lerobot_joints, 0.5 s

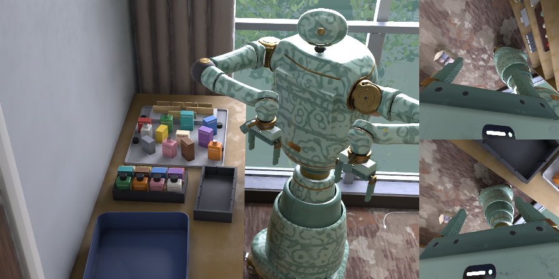R joints 100 10 -93 112 125 -105 135, 347 21 197, 0 0 -100, 0 -100 0, 108. L joints 36 99 -28 143 127 -102 80, 284 358 217, 0 0 -100, 0 -100 0, 110. Torso joints 329. Base. Camera 1517 1092 1352, -54 -62 -57, -76 65 0
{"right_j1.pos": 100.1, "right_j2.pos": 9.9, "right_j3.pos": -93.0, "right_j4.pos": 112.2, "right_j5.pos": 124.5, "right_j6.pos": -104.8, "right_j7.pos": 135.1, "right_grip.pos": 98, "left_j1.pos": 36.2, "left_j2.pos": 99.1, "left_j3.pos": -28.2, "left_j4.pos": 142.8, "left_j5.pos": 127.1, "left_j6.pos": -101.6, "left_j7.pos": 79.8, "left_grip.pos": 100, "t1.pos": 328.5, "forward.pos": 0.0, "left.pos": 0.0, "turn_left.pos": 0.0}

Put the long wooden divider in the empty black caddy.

{"right_j1.pos": 98.7, "right_j2.pos": 30.1, "right_j3.pos": -94.5, "right_j4.pos": 127.1, "right_j5.pos": 121.4, "right_j6.pos": -104.3, "right_j7.pos": 134.8, "right_grip.pos": 18, "left_j1.pos": 36.4, "left_j2.pos": 99.3, "left_j3.pos": -28.3, "left_j4.pos": 142.9, "left_j5.pos": 127.2, "left_j6.pos": -101.4, "left_j7.pos": 79.6, "left_grip.pos": 100, "t1.pos": 327.7, "forward.pos": 0.0, "left.pos": 0.1, "turn_left.pos": 0.0}
